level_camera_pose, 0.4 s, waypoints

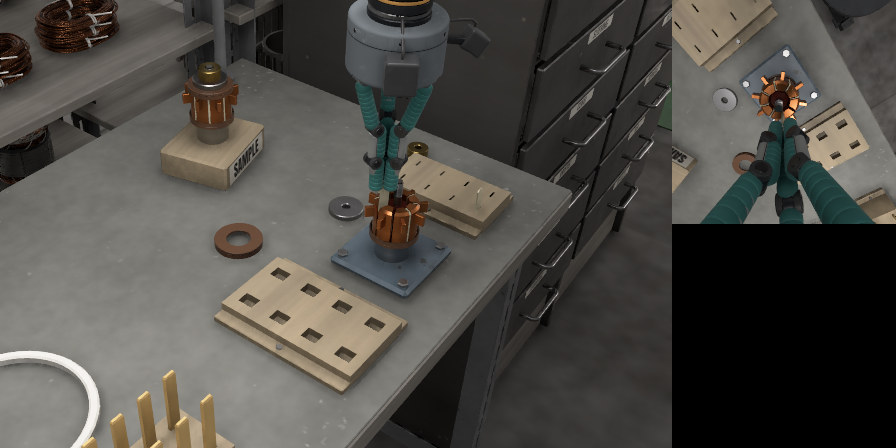R 77 558 786, 0 100 0, 88 0 -48, 3. Camera 689, 3 62 78, 100 -4 0
R519639447500600500588500452003

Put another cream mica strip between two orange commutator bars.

R519642446500600500588500452000
